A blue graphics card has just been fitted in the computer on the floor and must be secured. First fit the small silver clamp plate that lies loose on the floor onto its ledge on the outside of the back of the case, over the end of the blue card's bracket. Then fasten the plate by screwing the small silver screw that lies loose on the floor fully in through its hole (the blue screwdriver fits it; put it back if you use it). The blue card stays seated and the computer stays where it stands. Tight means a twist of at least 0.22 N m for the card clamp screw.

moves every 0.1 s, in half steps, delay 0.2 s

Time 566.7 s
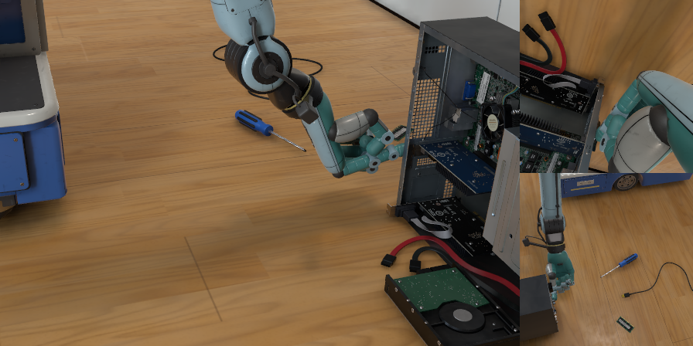C529 R556621491599509514489599512000t525551596i521551646m507552589r488548579l473546571e460485482

R502500501i498512503
hold
R502500501i498513504
Ri497513504
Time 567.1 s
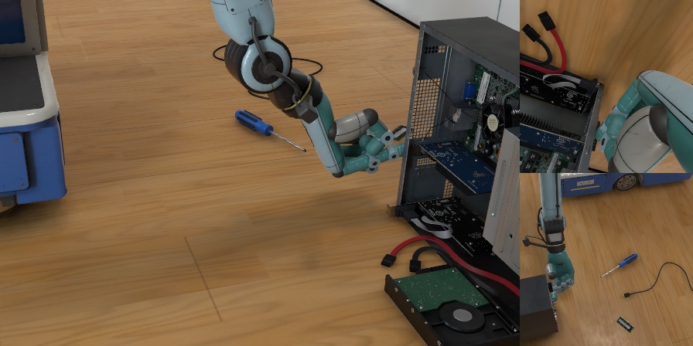C529 R556621491599509514489599512000t525551596i521552647m507552589r488548579l473546571e460484482

Ri497514504
Ri497516504
Ri497517504
Ri497517504
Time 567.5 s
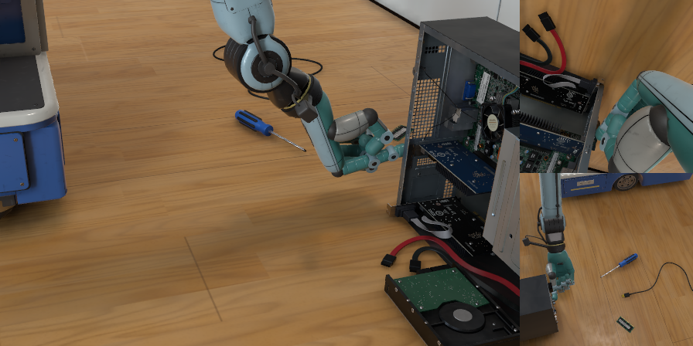C529 R556621491599509514489599512000t525552596i521554647m507552589r488548579l473546571e460484482

hold
Ri497517504
hold
Ri497518504
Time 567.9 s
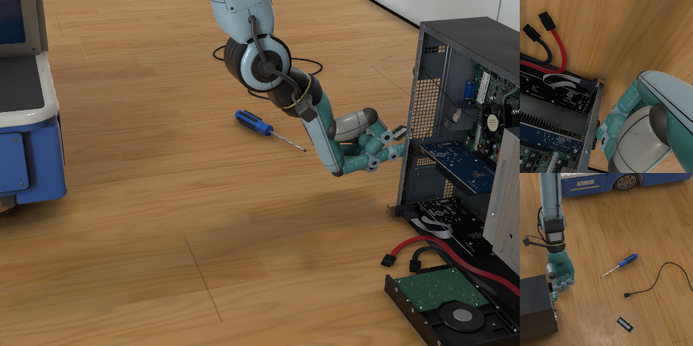C529 R556621491599509514489599512000t525552596i521554647m507552589r488548579l473546571e460484482

hold
Ri497519504
hold
Ri497519505
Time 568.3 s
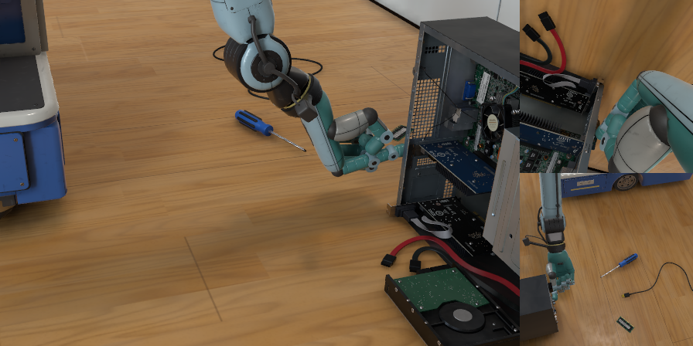C529 R555621492599509514489599512000t525552596i521555647m507552589r488548579l473546571e460484482

Ri496520505
R502502501
R500500500i497517504
R494500501i497518504
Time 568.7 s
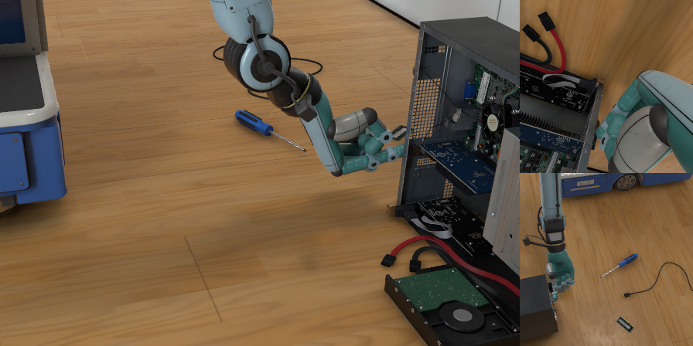C529 R555620492599509514489599512000t525552596i521556648m507552589r488548579l473546571e460484482

R490502501i497518504
R487504506
R484504514i501496499
R487504518i502486497
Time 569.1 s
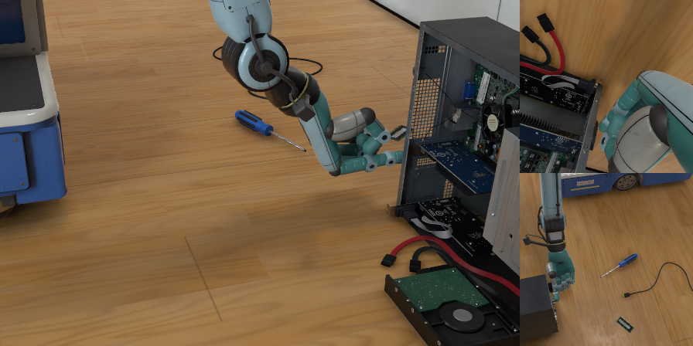C529 R554621492599510514489599512000t525552596i518573652m507552589r488548579l473546571e460484482

R492504514i502486497
Ri501493498
Ri501496499
hold
